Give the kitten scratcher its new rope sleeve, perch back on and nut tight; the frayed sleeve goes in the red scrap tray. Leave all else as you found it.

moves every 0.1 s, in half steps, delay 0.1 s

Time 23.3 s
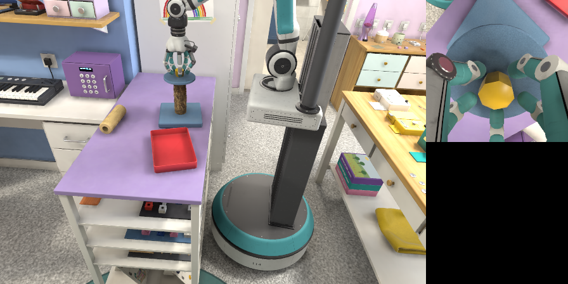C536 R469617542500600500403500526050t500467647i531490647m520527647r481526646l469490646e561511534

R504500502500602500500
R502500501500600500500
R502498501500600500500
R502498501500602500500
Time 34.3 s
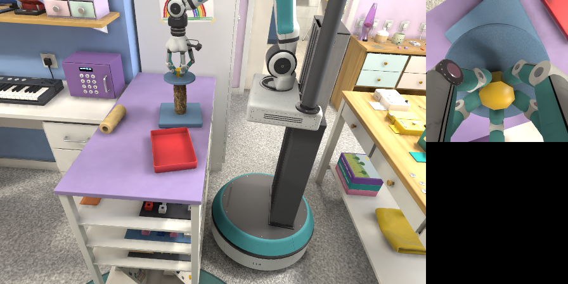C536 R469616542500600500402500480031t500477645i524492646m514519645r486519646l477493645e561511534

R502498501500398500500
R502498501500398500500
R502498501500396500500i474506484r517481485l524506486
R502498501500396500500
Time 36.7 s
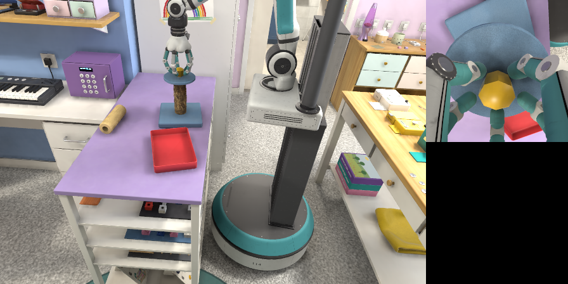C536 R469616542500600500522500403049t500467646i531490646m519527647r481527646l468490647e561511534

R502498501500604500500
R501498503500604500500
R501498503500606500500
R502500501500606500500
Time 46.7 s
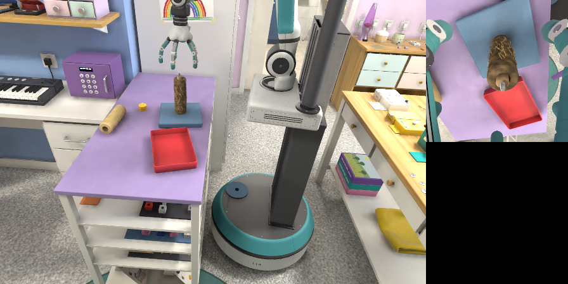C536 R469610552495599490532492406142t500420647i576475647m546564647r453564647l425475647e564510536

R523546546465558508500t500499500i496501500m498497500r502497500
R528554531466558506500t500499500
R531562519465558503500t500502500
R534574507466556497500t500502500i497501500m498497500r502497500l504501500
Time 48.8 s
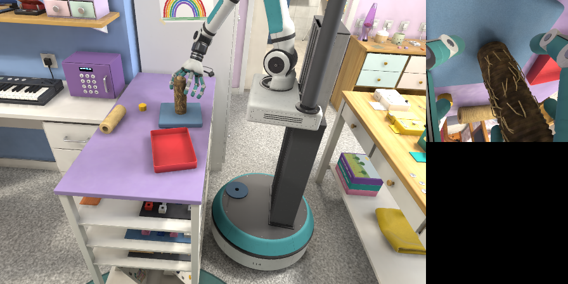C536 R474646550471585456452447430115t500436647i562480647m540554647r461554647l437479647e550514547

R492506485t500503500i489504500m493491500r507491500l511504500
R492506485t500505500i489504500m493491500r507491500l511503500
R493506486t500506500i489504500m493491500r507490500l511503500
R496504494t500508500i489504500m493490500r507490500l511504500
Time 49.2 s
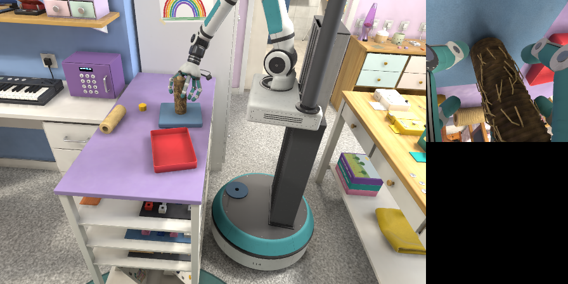C536 R471648546470585456452447430094t500442647i550484647m531543647r468544647l450484647e547515546

Rt500509500i489504500m493490500r507490500l511504500
Rt500510500i488504500m494493500r508490500l512504500
Rt500511500i488503500m499501500r501500500l512504500
Rt500511500i488503500m499502499r501502499l512504500
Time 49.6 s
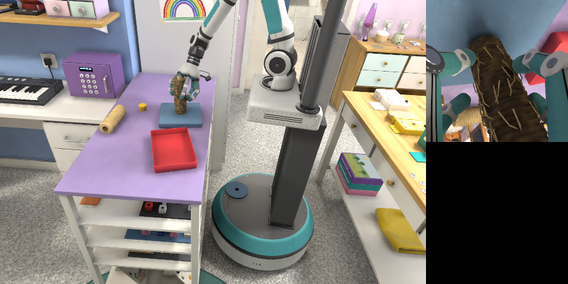C536 R470648545470584456453446430076t500452647i537488647m528535648r473535648l463488647e546515546

Rt500511500i494502500l511503500
Rt500511499i499501499l506502499
Rt500511500l501500499
Rt500501499i494502498m497498499r503498499l505501498
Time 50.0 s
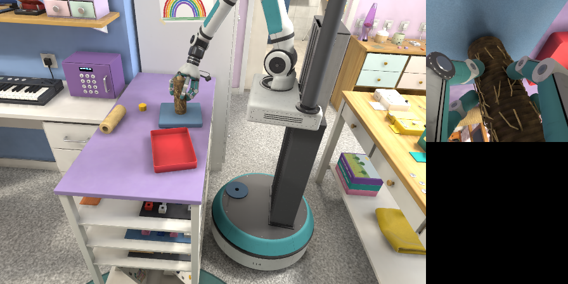C536 R470648545470584456453446430068t500468647i530491647m529538647r472537647l472491648e546515546

Rt500503498i487504496m492492498r507492498l512504495
R501494498t500508495i479506491m487485495r512485495l520506491
R501470498t500513494i475508487m484480492r516480492l526508487
R502440501i475509487
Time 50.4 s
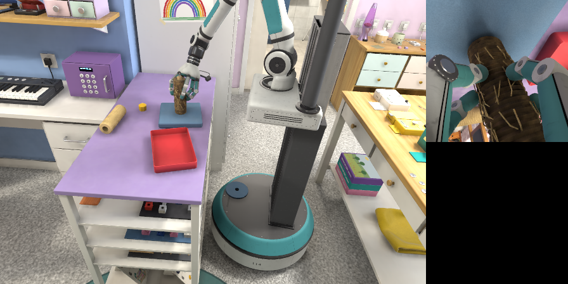C536 R470648545470585456453447430062t500472645i528490647m528535646r473535646l473491647e547515546

R502410501t500508496l525509486
R502392501t500507497
R502384501m484483492
R502384501t500506497
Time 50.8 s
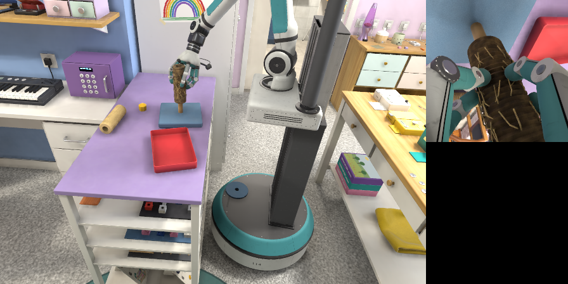C536 R470631545470585456453447430059t500475643i527490647m528534646r473534646l474491647e560511540

R500384500m483484492
R500384500498500499500
R498388490496502498500
R490402473494506495500i476510487r516483492l524509487
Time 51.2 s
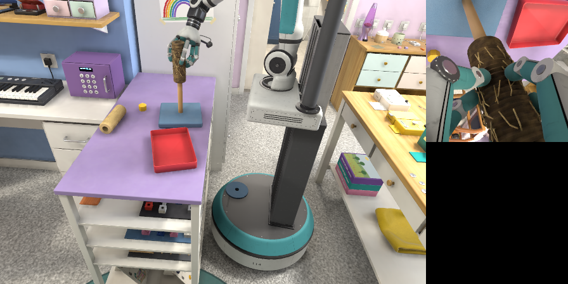C536 R470605544470585456452447430059t500475643i527490647m528534646r473534646l474491647e573510534

R478450439482518483500
R470500409469532468500
R472528409465540457500t500506498l525510486
R479536422465542452500r517483492
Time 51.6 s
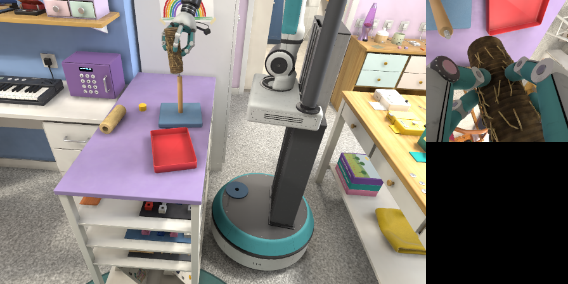C536 R466594531475583450436447445059t500475643i527490647m528534646r473534646l474491647e574510533

R487540430468544452500m483484492
R491542434471544449500
R494544438475542446500m482484492
R496546443477542445500
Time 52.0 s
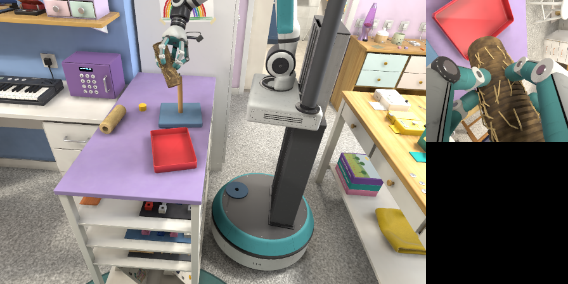C536 R463604512488576436405473486059t500475644i527491647m528534646r473534646l474491647e558511536

R497544445479542446500
R501544447482542445500
R503548446483540441500
R503552446486538440500t500505498m482485492
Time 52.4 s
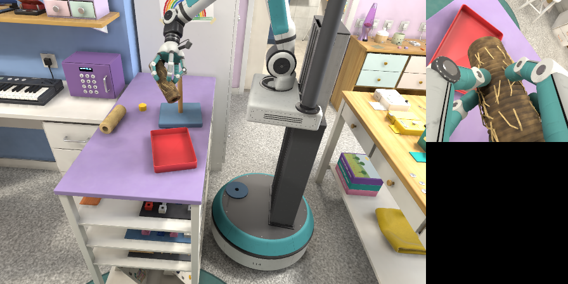C536 R462613501496570428402511515059t500475644i527491647m528535646r473534646l474491647e549514536

R505556443490536438500
R508560442492536437500r518483492
R509558449493536439500
R508552455495536440500
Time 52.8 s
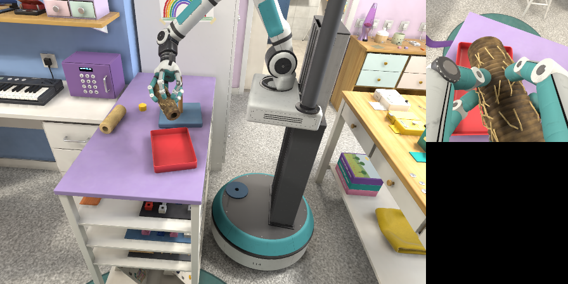C536 R463625487507563422426556538059t500475644i527491647m528535646r473534646l474491647e535519534

R511554454497534437500
R511560452499530437500t500504498m481485492
R510554456501524452500
R507540466502516468500i477510487r518483491
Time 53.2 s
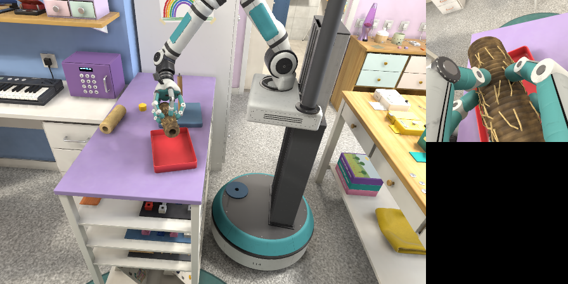C536 R464639476516555418472582550059t500475644i527491647m528535646r473534646l474491647e522527531

R506520483501506483500l525510486
R504504497500502496500
hold
hold
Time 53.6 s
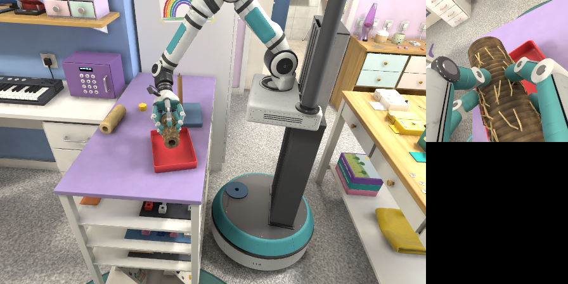C536 R465644471518553417489585552059t500475643i527491647m527535646r473534646l474492647e517531529

R502498501
hold
R503508504r519483491
R505528504t500503499
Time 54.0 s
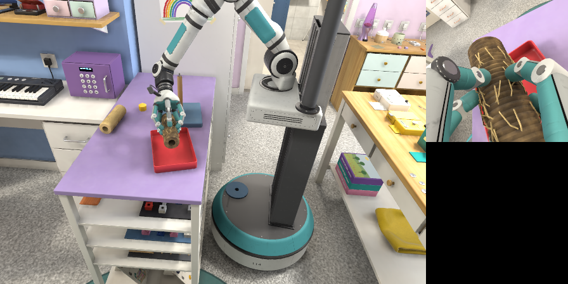C536 R465645471518553417489585552059t500475643i527491647m527535646r473534646l474492647e517531529

R506548505
R507562508500498500500l525510485
R507558508
R506542505m480485492
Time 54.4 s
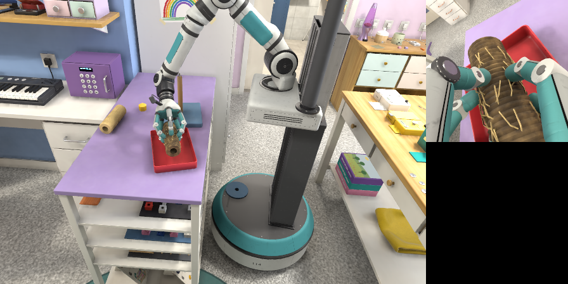C536 R466656472519553417489585552059t500475644i527491647m528535646r473535646l474492647e511537529

R505528503l525510486
R505520503
R504512502t500502500i488505495m490492497r510491497l513505494
Rt500499500i499500500m500499500r500499500l501500500
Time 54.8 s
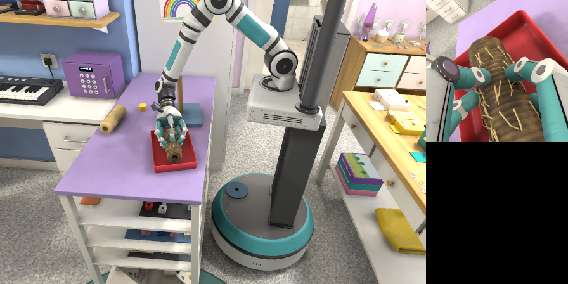C536 R467663473519553417489585552059t500475644i527491647m527535646r473535646l474492647e507542528

R501496503i501500500m500501500r500501500l499500500
R501492503
R502490501t500499500i501500500m499500500r501500500
R502488501t500498500m499500500r501500500l499499500
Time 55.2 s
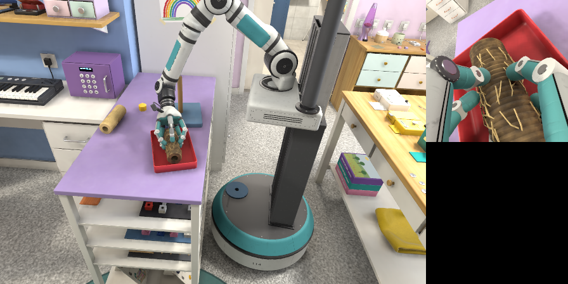C536 R467663473519553417488585552064t500474644i528491647m530537647r471537647l472491647e507542529

R502488501t500494501i505498500m501503500r499503500l495498500
R504488502t500486502i511496500m503507500r497507500l489496500
R504488502t500483502i515495499m505511499r495510499l484495499
R502486501t500483502i515495500m506513499r494512499l484495500
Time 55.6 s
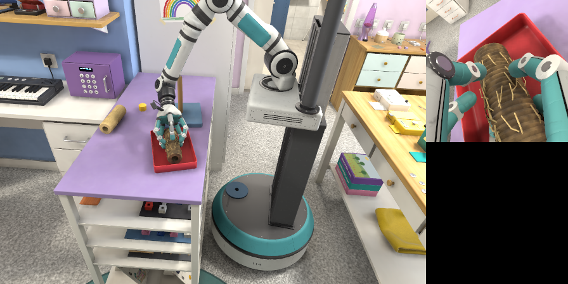C536 R467661473519553417488585552079t500465645i535489647m533543647r468543647l466489647e508540529

R501490503t500485501i514496500m508514499r493513498l485495500
Rt500487501i512496500m506509500r494509500l487496500
R502498501t500488500i512496500m505506500r495507500l488496500
Rt500488500i512496500m505505501r495506501l489496500
